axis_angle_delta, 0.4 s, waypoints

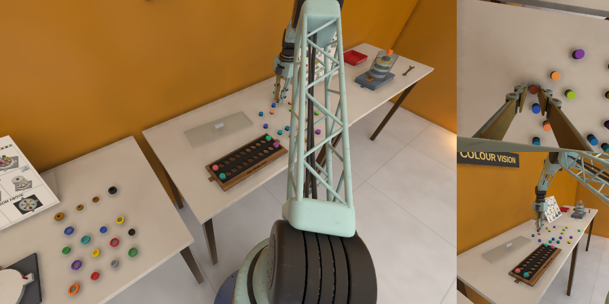R 752 -719 892, 0 0 -100, -100 0 0, 31. Camera 43 165 1645, 53 -38 -76, -58 -81 0

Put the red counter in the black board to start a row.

position: 0.0 0.0 0.0; rotation: -0.45 0.64 -0.62 0.6; gripper: 0.0
